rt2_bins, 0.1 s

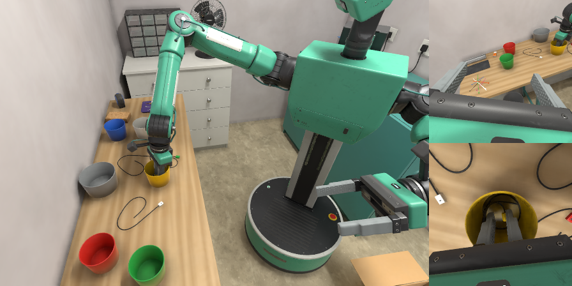R 592 -453 36, 16 -7 -99, -37 -93 1, 19. L 641 90 323, 53 -80 -27, -83 -42 -38, 110. Camera 974 48 693, -64 -42 -65, -55 83 0

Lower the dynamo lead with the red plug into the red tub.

0 128 128 130 128 128 128 212 128 128 128 128 128 128 0
